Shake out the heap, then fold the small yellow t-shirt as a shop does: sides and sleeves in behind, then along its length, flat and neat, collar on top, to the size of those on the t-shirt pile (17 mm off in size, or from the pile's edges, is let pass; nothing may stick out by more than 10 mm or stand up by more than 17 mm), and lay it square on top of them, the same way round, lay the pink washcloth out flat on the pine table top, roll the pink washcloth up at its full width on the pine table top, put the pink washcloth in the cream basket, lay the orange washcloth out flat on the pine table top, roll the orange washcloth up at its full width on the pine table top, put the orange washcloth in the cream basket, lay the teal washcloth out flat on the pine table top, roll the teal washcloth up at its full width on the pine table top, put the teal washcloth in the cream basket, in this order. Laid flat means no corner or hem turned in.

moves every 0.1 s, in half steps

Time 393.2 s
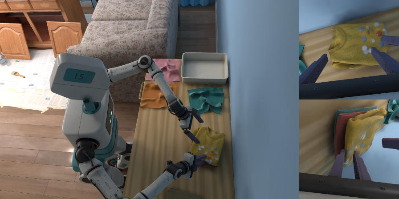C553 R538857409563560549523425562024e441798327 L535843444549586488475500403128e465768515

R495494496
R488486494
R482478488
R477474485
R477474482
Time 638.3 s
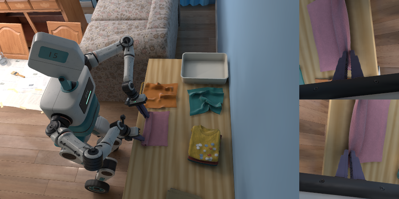C553 R447871451539591517592463487006e406773376 L453871493532591473408536512009e429786583

R494490499506500535500e496486501 L494490502506500535500
R500490497506500535500e501492504 L501492502504500537500
R504492499506500535500 L504492499501500536500
R506494498508500536500 L506494501501500536500
R506494498508500536500 L506494501502500538500
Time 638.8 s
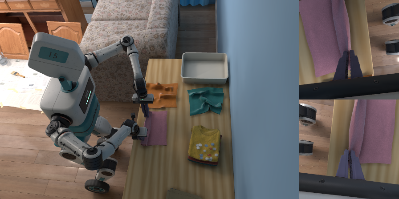C553 R447868451511597522599493486005e406773376 L453869493504597475401507513007e431784579

R508496497507500534500 L506496501501500536500
R506496498507500534500 L507496500501500536500
R506496498508500536500 L507496500501500536500
R506498498507500534500 L506498501503498535500
R507498500506500535500 L506498501503498535500
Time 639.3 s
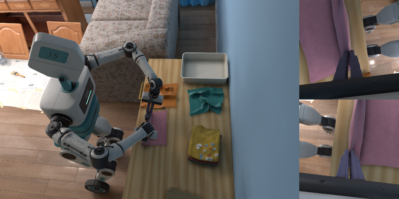C553 R449867451475592531595530487005e412782382 L455867493468592476405470512007e435789569

R507498500506502535500 L507498500503500535500
R512500499506502533500 L512498499502500533500
R518500497504500527500 L514498500503498528500
R520500498 L520500500
R525500497499500498500 L524502500503500498500
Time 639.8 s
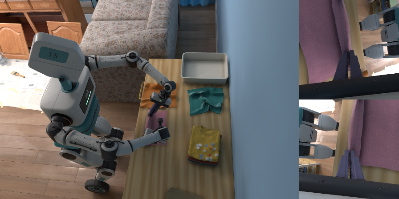C553 R452867451453580536583554489005e419791396 L459867493445580477417446511007e438796554

R529502496495500489500 L526502499502502489500
R532504497494498485500 L529504499502502486500
R532506497493498483500 L530508501502502482500
R532508497492498479500 L529510499503502476500e501476512
R529510496492498471500 L524510500501502470500
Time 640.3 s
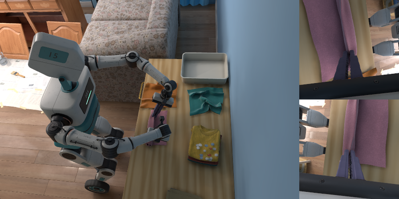C553 R460868450462587532589543488005e420788398 L465868492455587479411456512007e439793553

R525510497491500467500 L522508499500502466500
R520508498492500469500e485464469 L519508499500500466500
R515506497493500470500 L514508500499500471500
R510506497495500476500 L511508502498500477500
R506506498497500485500 L508508501500500483500
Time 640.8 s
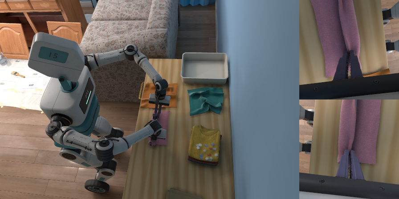C553 R465870450490596525598514486005e416780390 L470870492482596479402485513007e437787563

R504504499497500492500
L501504502500500497500
L501504502
hold
R502502499500500500520 L501506502500500500518
